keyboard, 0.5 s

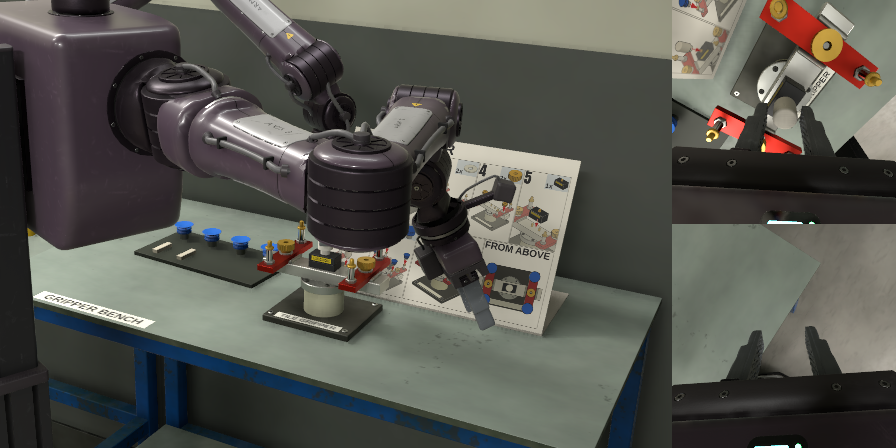R 202 531 1132, 42 91 8, 19 0 -98, 43. L 1 566 1483, 0 100 0, 2 0 -100, 34. Base. Camera 714, 1 35 94, 100 -3 0

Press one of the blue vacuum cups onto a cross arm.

L> a4 r19 w5 q1 z18
